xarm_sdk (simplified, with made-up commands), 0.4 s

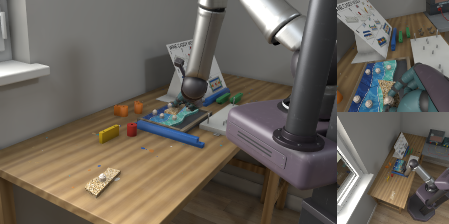R 593 55 109, 70 25 -67, 34 -94 -1, 6, tips 15 31 124, 16 60 126, 7 45 63, -10 43 56, -22 41 51. Camera -468 627 522, 84 -42 -35, -43 -90 6
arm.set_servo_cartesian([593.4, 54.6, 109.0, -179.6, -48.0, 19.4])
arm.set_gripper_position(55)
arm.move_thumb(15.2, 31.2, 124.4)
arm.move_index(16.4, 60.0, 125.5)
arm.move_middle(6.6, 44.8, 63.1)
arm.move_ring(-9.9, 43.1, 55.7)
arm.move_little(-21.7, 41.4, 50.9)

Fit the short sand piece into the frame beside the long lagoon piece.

arm.set_servo_cartesian([604.1, 13.0, 56.6, -179.8, -47.1, 9.6])
arm.set_gripper_position(0)
arm.move_thumb(16.2, 40.9, 121.7)
arm.move_index(17.1, 50.9, 122.5)
arm.move_ring(-10.0, 43.4, 55.4)
arm.move_little(-21.3, 41.0, 51.5)
